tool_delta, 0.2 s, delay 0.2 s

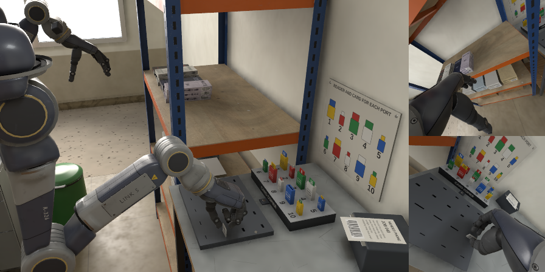R 39 548 651, 0 100 0, 96 0 27, 12, tips 16 34 124, 24 61 125, 6 61 125, -10 40 66, -21 39 60. L -377 324 1111, 0 100 0, -85 0 -52, 96, tips 15 12 123, 21 -106 124, 4 -106 125, -13 -107 122, -28 -104 102. Base. Camera 583, -1 44 90, 100 2 0

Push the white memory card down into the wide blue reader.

R500500510500500500499t500500500m500499500r500500500l501500499 L500499500500500500500 B500500500
